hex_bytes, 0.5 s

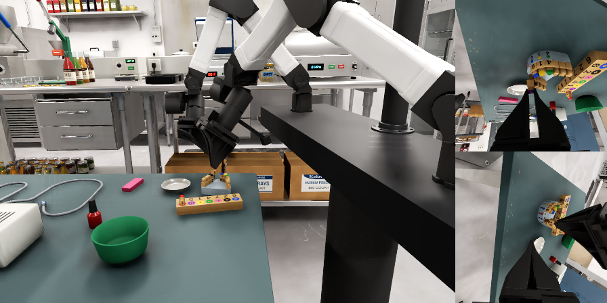R -61 256 843, 0 67 -74, 9 -74 -67, 0. L -38 262 743, -56 80 -23, 40 1 -92, 9. Camera 325, -1 29 96, 100 2 0

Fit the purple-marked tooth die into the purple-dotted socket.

800800800800800800FFF8218358177D180D824EAF
